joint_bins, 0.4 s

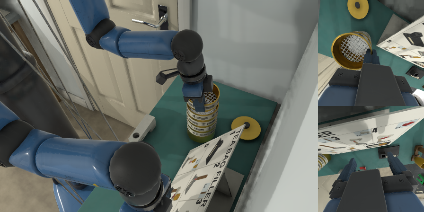R joints -8 17 98 0 -115 8, 523 -155 252, 0 0 -100, 0 -100 0, 94. L joints -6 2 108 -4 -101 20, 477 189 204, 17 5 -98, 26 -97 0, 4. Torso joints 845. Base. Camera 664 -269 826, -37 51 -78, 86 50 -9

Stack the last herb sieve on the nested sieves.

128 128 128 128 128 128 255 128 127 119 128 138 129 1 128 128 128 128
